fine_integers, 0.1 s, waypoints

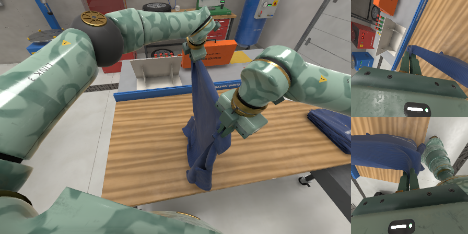R 361 -61 1269, 8 13 -99, -70 -69 -15, 5. L 702 96 1321, 63 14 -76, -61 -52 -60, 4. Base. Head 14 49. Camera 93 17 1610, 64 16 -75, 25 -97 0
36059,-6127,126891,-27557,11470,-373,454,70250,9580,132062,-22935,12078,-7223,446,0,0,0,2493,8505

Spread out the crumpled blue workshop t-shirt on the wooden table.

35879,-5899,126961,-27593,11470,-389,0,70222,9888,132257,-22870,12063,-7115,229,1,18,-7,2457,8408
